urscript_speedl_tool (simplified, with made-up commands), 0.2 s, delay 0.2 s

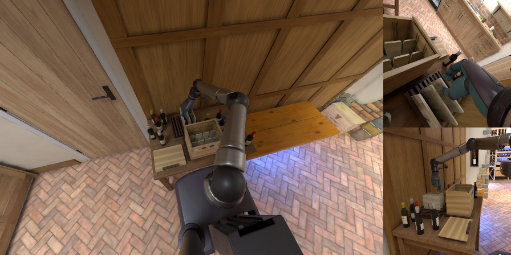R -28 772 617, -1 100 -1, -74 -1 -68, 21, tips 15 29 124, 24 65 126, 6 65 125, -10 40 66, -21 39 59. Base. Camera 991, 0 84 55, 100 0 0

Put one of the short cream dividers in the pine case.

speedl(in_tool([-0.096, 0.021, 0.042, 0.00, 0.01, 0.65]), a=5)
rq_move(198)
set_thumb([0.000, 0.000, 0.000])
set_index([0.000, 0.000, 0.000])
set_middle([0.000, 0.000, 0.000])
set_ring([0.000, 0.000, 0.000])
set_little([0.000, 0.000, 0.000])
set_base([0.000, 0.000, 0.00])
